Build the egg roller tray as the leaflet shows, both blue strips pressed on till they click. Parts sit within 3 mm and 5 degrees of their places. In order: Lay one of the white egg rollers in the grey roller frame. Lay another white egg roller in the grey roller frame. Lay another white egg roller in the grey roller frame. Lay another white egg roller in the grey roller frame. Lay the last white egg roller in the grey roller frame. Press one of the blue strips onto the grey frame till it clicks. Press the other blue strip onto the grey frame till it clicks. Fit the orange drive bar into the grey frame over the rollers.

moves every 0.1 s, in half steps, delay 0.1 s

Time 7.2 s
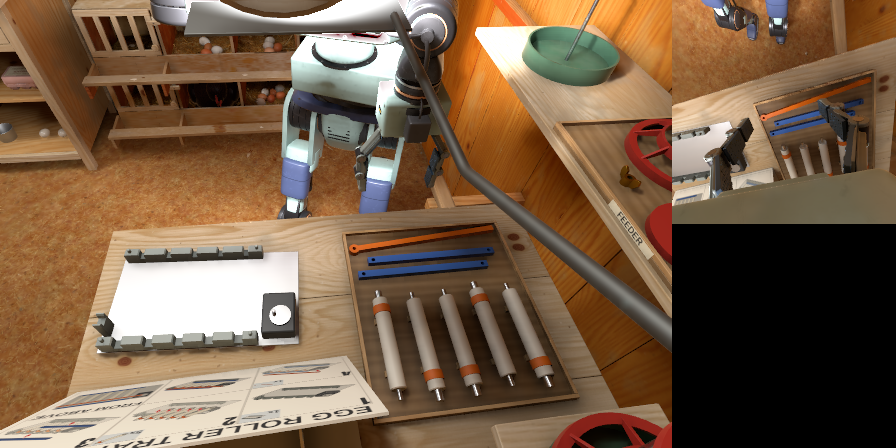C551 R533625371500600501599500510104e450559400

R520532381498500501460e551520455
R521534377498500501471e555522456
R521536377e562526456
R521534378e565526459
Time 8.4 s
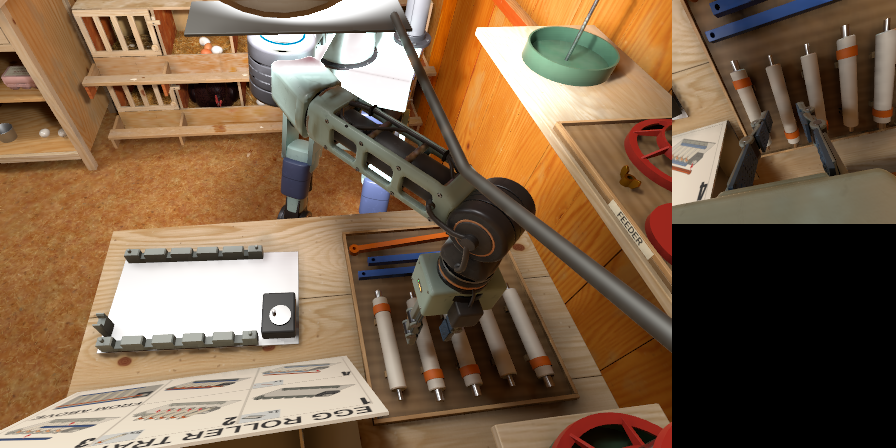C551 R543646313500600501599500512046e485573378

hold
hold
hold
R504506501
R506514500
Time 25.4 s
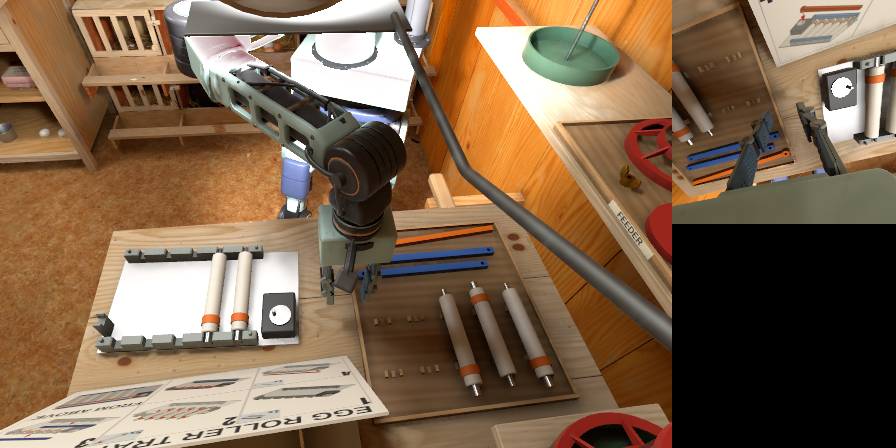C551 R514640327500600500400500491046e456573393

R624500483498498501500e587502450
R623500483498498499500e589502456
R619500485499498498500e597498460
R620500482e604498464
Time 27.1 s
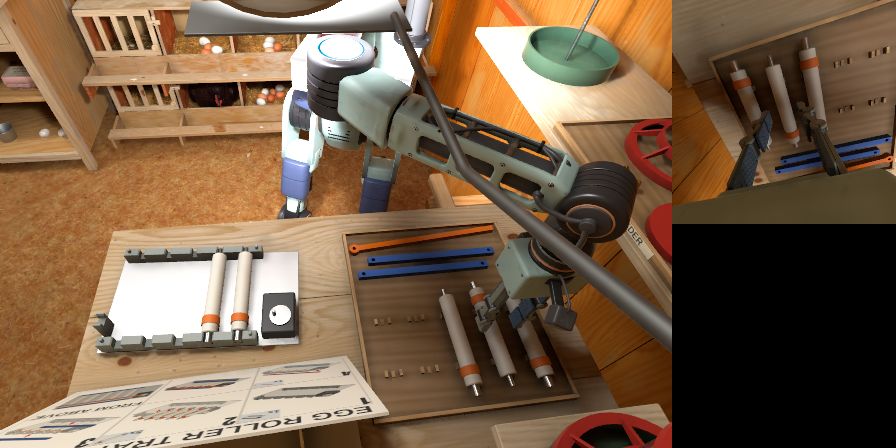C551 R573645319500600499401500488046e505576375

R498532501
R500540500
R500532500
R500520500
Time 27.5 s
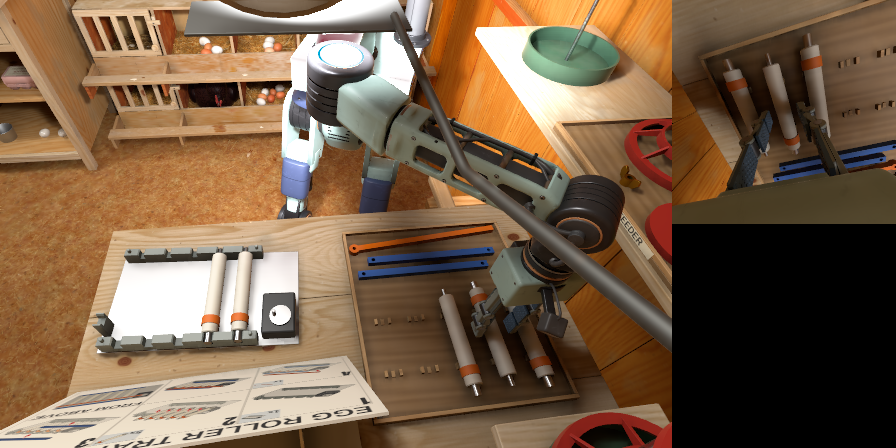C551 R573651319500600500401500488046e505578375

R500510500
hold
hold
hold
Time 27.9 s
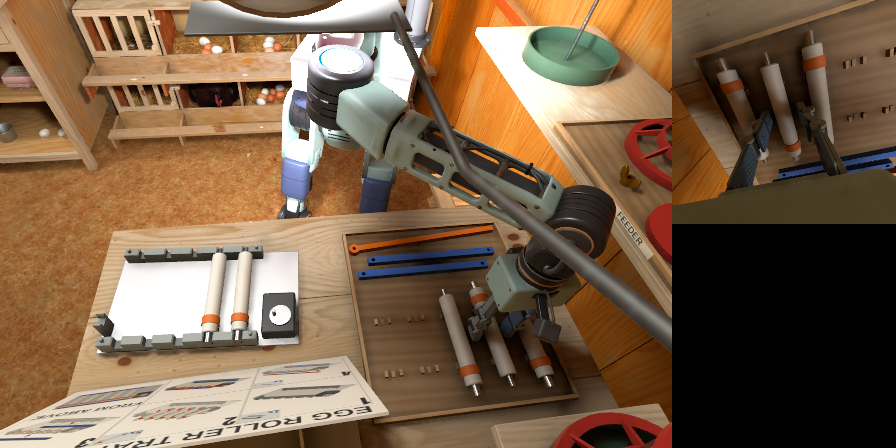C551 R573654319500600499401500488046e505580375

R500498500500500500474
hold
hold
hold
hold
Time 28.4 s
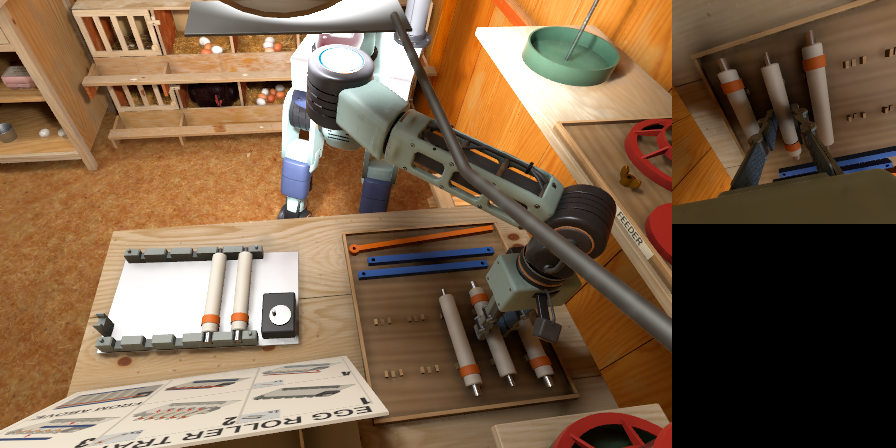C551 R573654319500600500401500488025e505579375

hold
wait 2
R500488500e500500500
R498470501e501492498
R492450500500504500500e490480501
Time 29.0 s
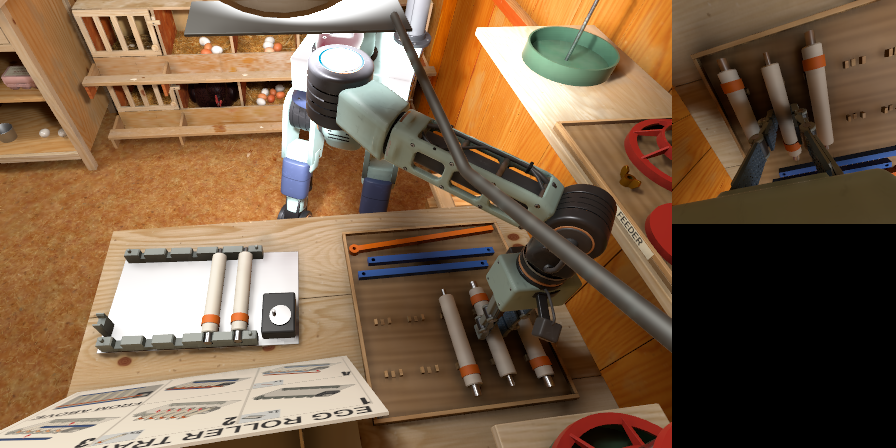C551 R573653319500600500401500488025e505580375

R482440503500510500500
R459450504500524500500
R438466509502536499500
R423484509502546499500e429490513
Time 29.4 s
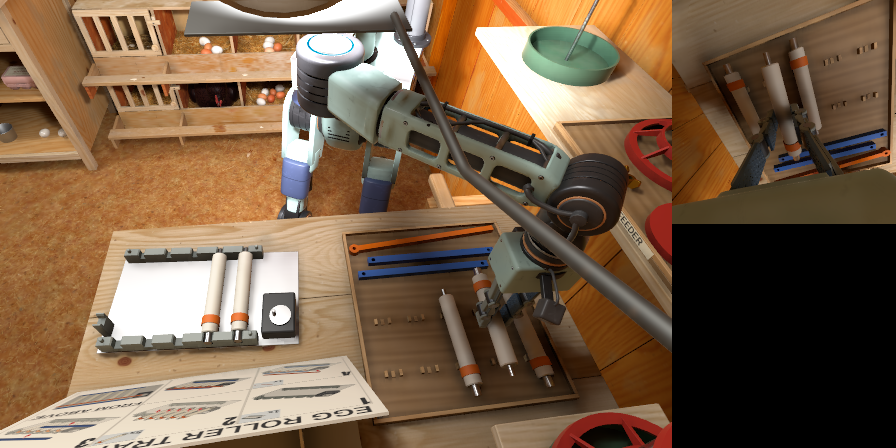C551 R569642319500600499400500497025e500574375

R419494510502552499500e427500516
R419500510502554501500e431504519
R419500510501554502500e435502520
R421500509500554500500
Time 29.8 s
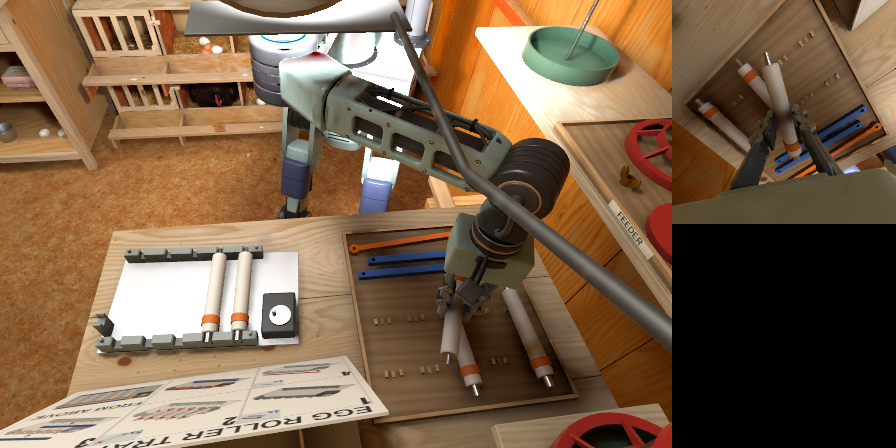C551 R552640321500600499406501533025e484573379

R423500509502554499500
R423500509502554499500
R425500508501554502500e444500530
R424498511501556502500e450500528
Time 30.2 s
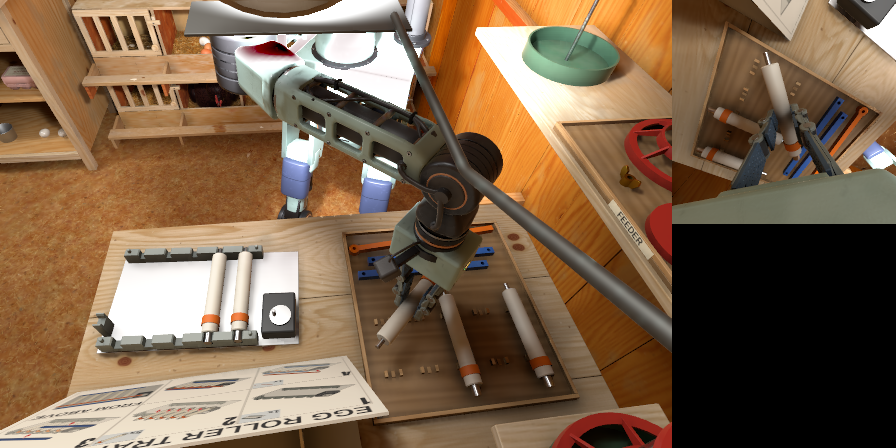C551 R535640323500600499427501568025e470572384

R426498510502556499500e451502530
R427498508502554499500e453498531
R427500508500556500500e457496530
R428502510501556502500e459496531
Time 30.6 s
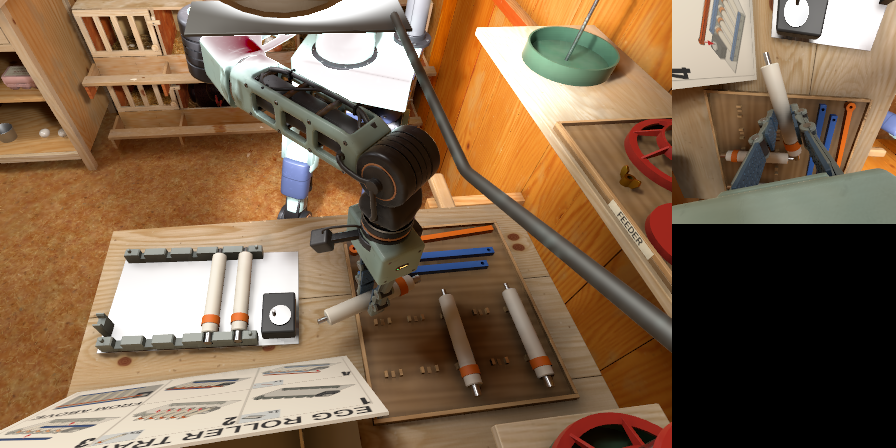C551 R518640325500600500461500592025e459572391

R428500510501556502500e460498533
R425498508500556500500e462498533
R427500508500556500500e461498537
R426500510502556499500e466496533
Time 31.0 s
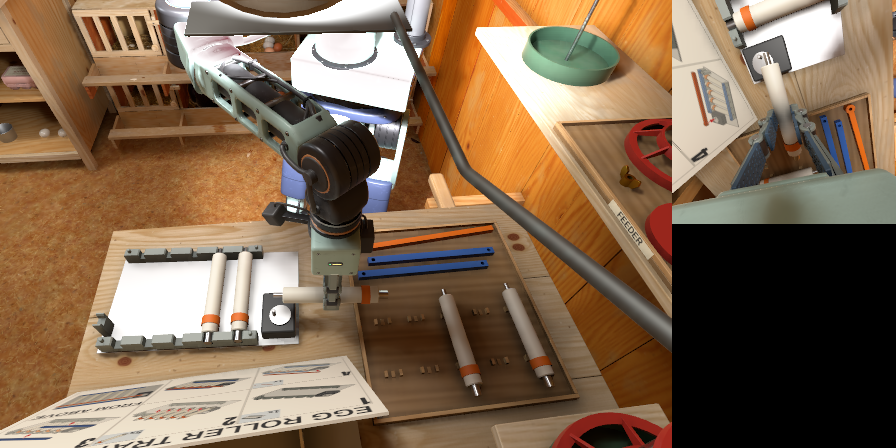C551 R502640327500600499503501600025e450572398

R426500510502556499500e467498535
R426500510501554502500e469500535
R425500508501556502500
R427500508500554500500
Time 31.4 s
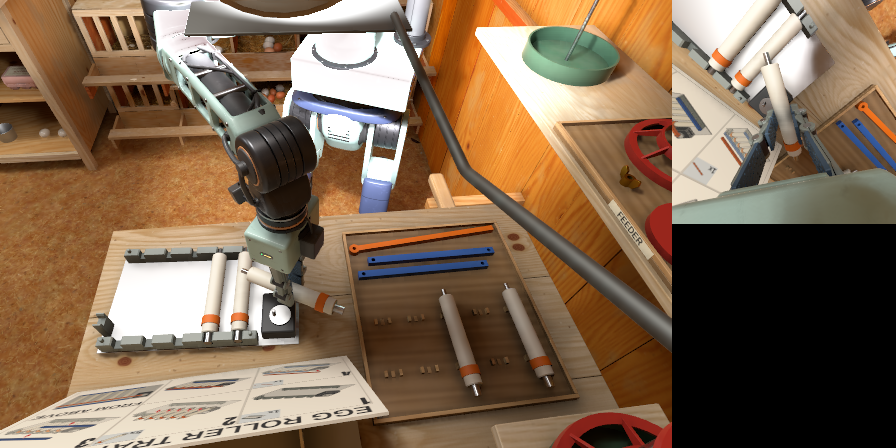C551 R486640329500600500544500590025e442571406

R423500509500554500500e475500533
R422500511500556500500e475502535
R422500511500554500500e478498532
R421498509501554502500e482498529
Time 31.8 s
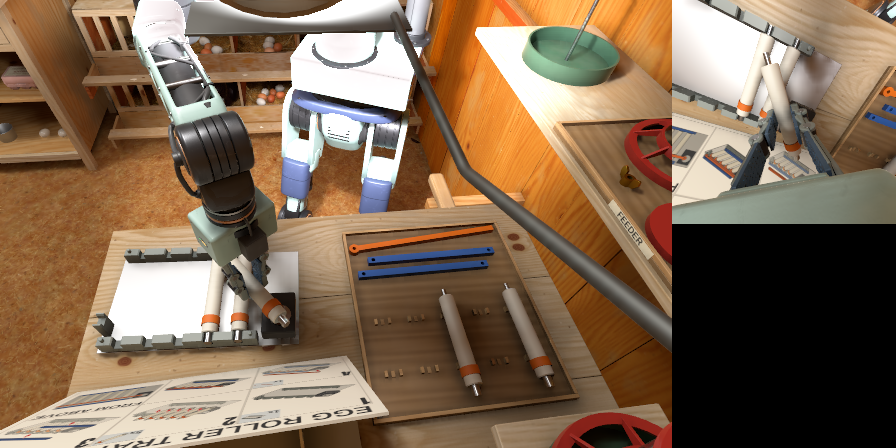C551 R469640331500600500577500564025e437571413

R419500508501554502500
R419504510501550502500
R424504511498546501500e483502528
R437512507498538501500e489510518
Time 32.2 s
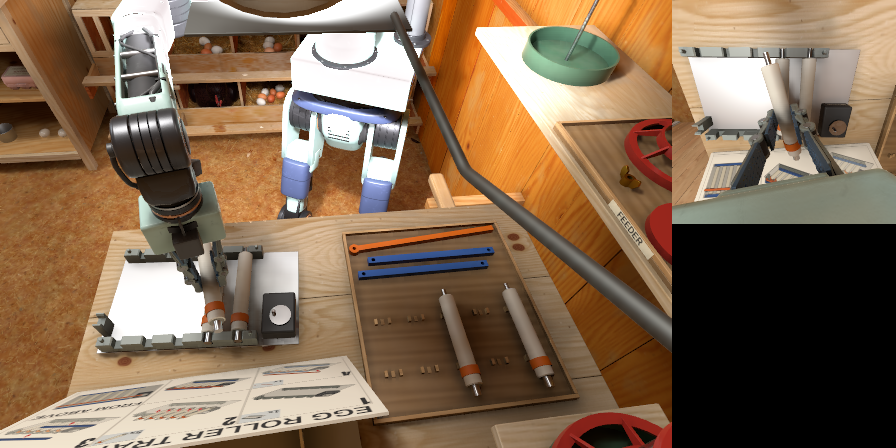C551 R452641333500600500596500529025e433570419

R453522504500528500500e493512512
R473526502501516502500e496512507
R490522503
R499514502
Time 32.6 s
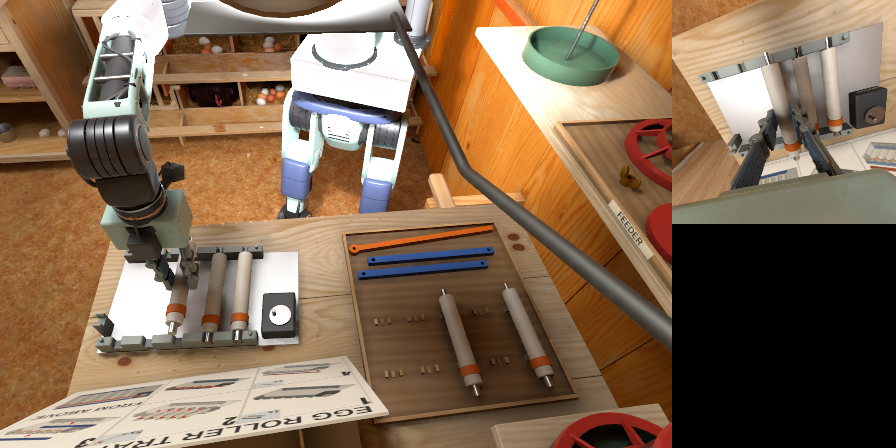C551 R441644334500600500600500507025e431573422

R500506500
hold
hold
hold
R502508499
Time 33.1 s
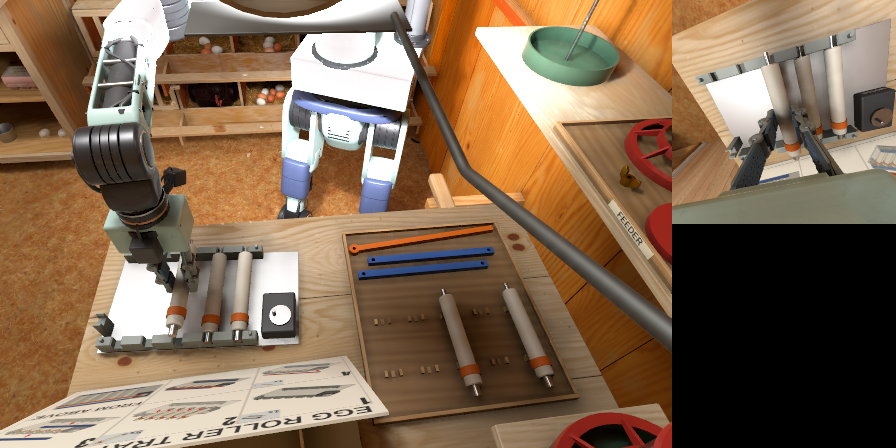C551 R441646334499600500600501507025e431574422

R502520499499500498500
R502528499
R500528500
R500524500
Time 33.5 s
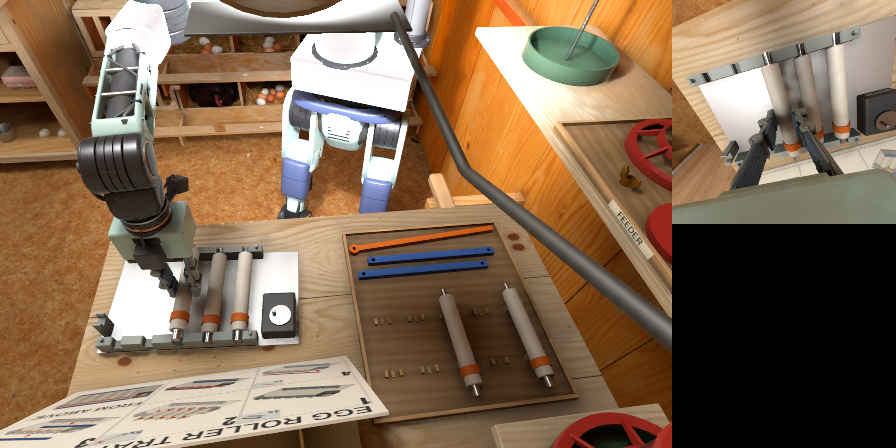C551 R441651334500600500600500507025e431575422

R500520500
R502512499
hold
hold
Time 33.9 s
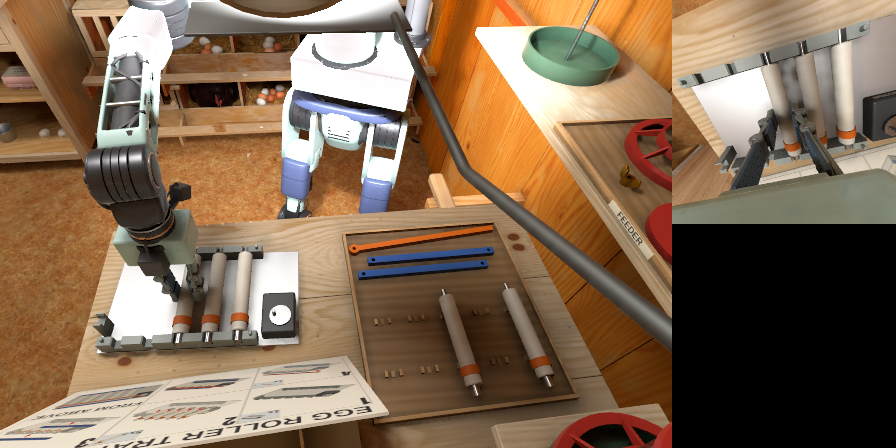C551 R441654334500600500600500507025e431577421

R500502500500500500511
hold
R500500500
hold
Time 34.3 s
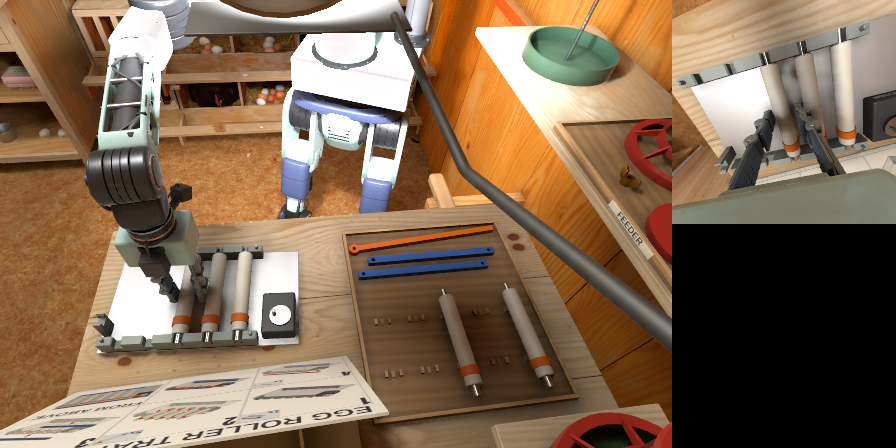C551 R441655334500600500600500507036e431577421

R500496500e496506501
R500486500
R500472500
R502452499
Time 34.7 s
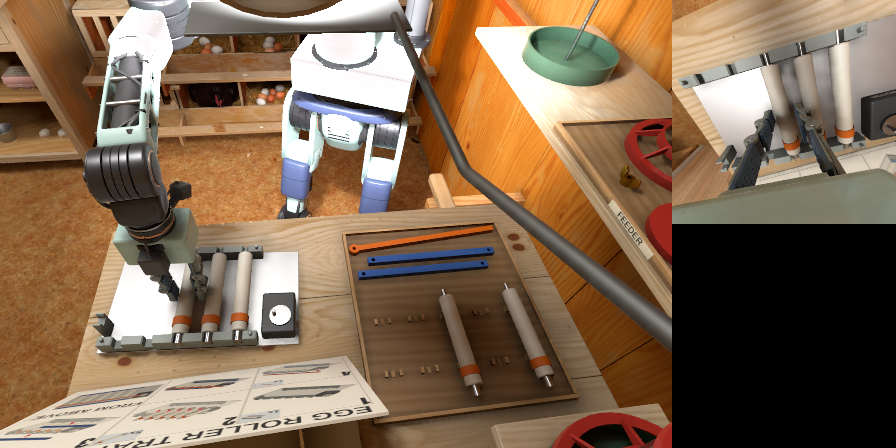C551 R441653334500600500600500507036e431577421

R512442498500500500510e502470499
R536448493e507474489
R567464488e514484477
R593482484500498500500e519494467
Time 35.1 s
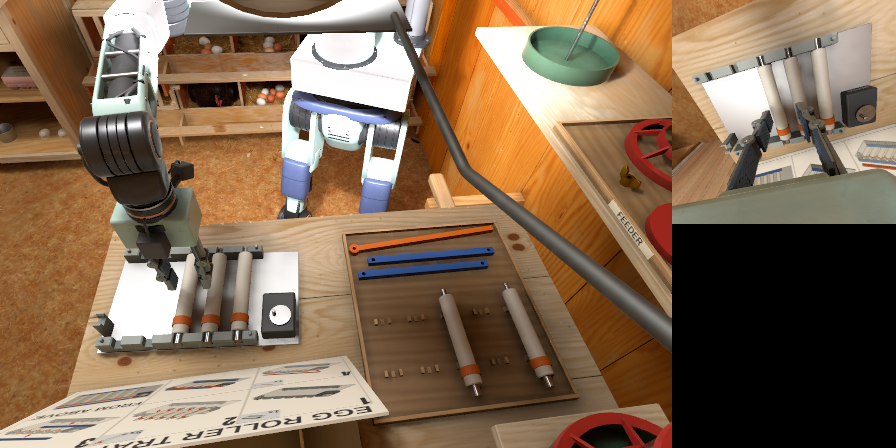C551 R447642333500600500600500506046e432571421

R615494479e526498456
R619500480e532498453
R619502480500498500500e537498449
R619500480e544496445
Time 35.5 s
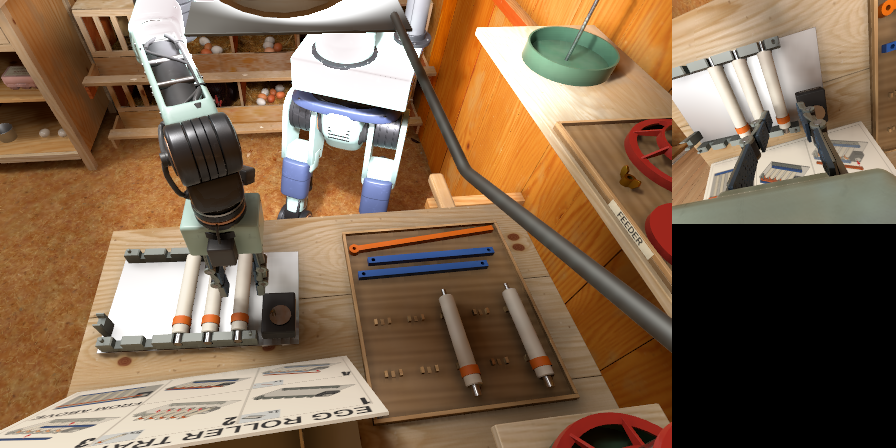C551 R471640329499600500600501508046e437570412

R619500478499498498500e546498446
R619500480e552500444
R619500480499498498500e556504445
R619500480e566500442
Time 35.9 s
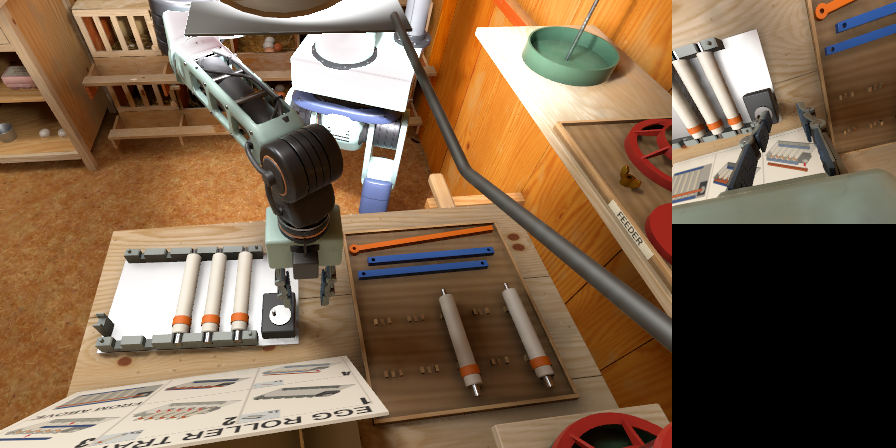C551 R498640325499600500600501509046e448569400

R619500478500498500500e571502445
R619500480500498500500e576504447
R623500479499498498500e583502450
R621502480499498498500e587502455
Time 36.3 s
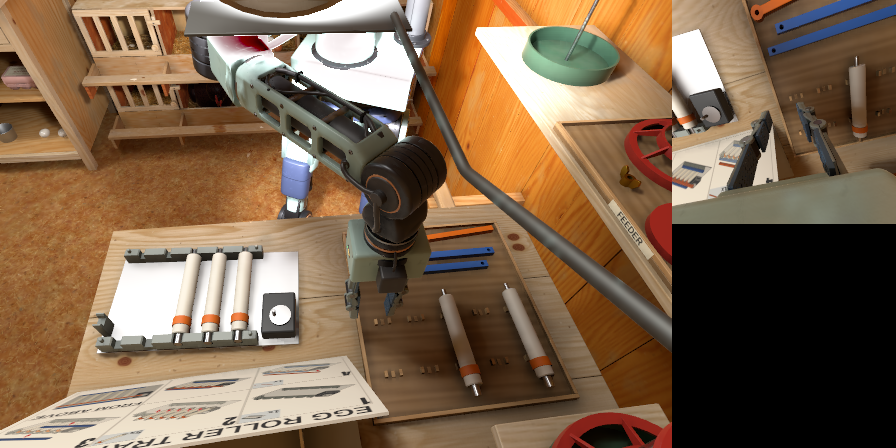C551 R524640321499600500599501510046e464570388

R619500480e590502460
R609500481500498500500e592504466
R598504485e584504474
R574510488498498499500e562504483
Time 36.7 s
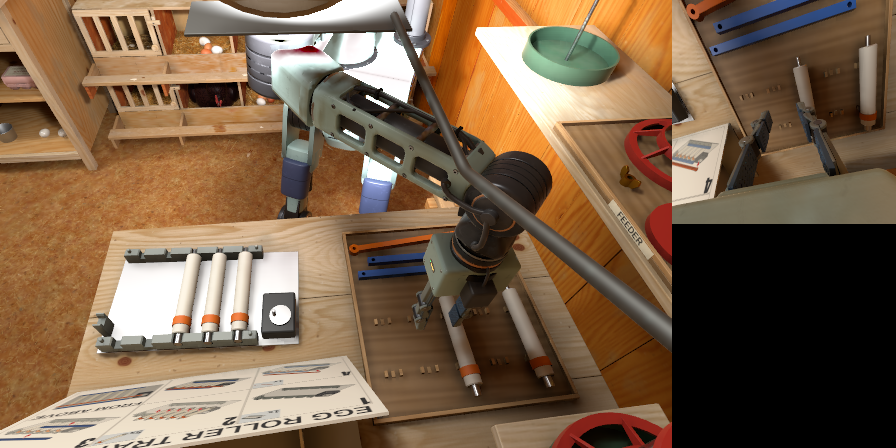C551 R549640317499600501599500512046e484570379

R550516491e541512490
R525520494
R508520498
R500512500
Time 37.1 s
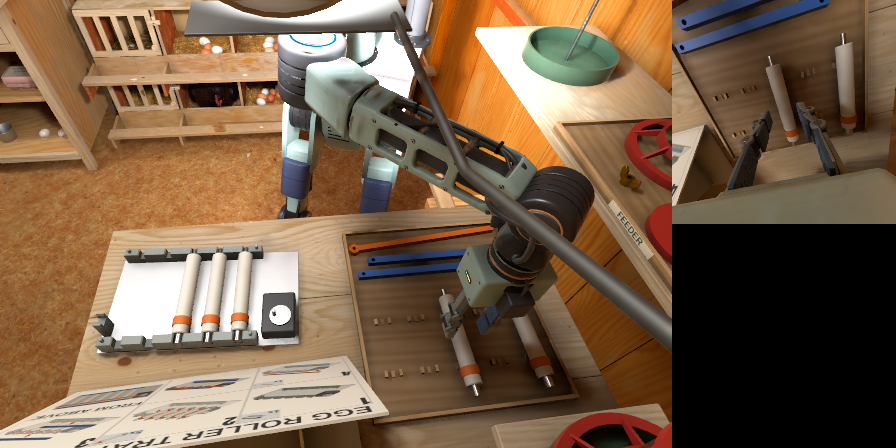C551 R559644315500600500599500512046e495573376

hold
hold
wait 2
R500510500
R500520500
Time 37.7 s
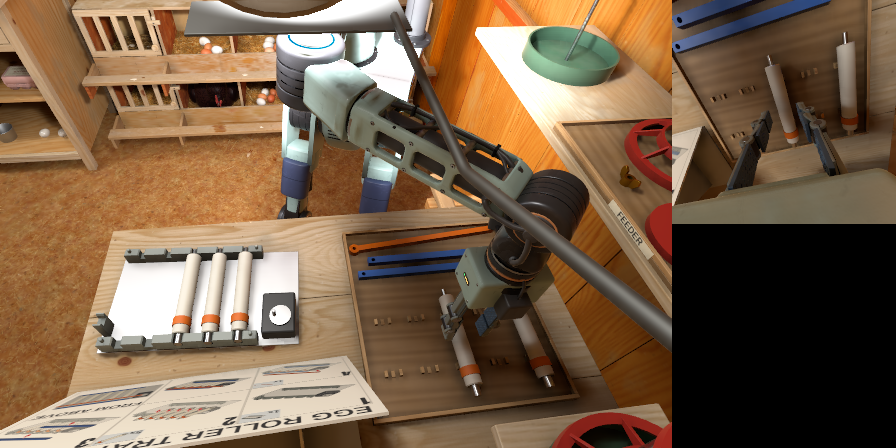C551 R559645315500600499599500512046e495573376

R500532500
R500538500
R500532500
R500522500
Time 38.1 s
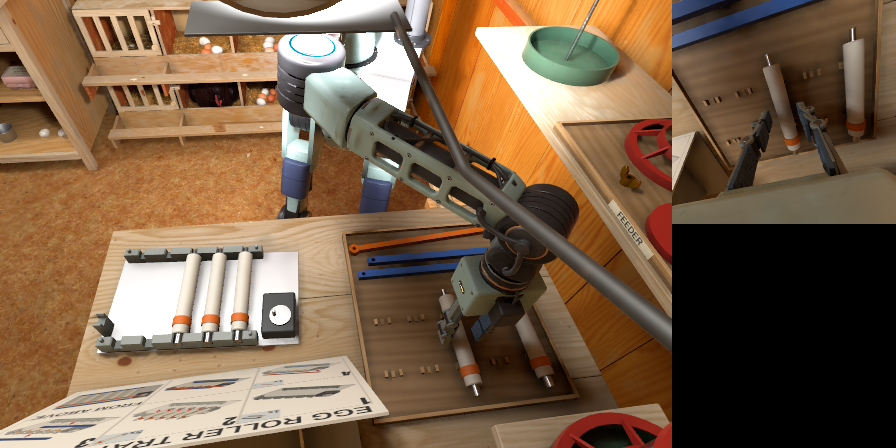C551 R559651315500600500599500512046e495576376

hold
R500504500
hold
hold
R500500500500500500474
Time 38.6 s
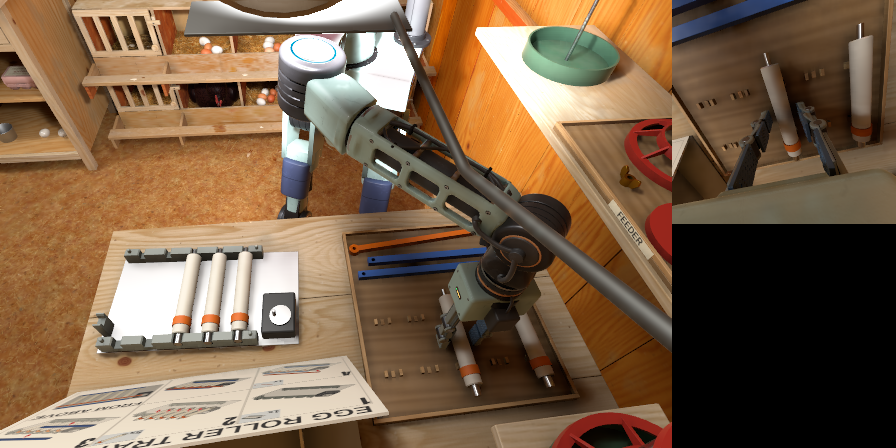C551 R559654315500600499599500512046e495577376

hold
hold
hold
hold
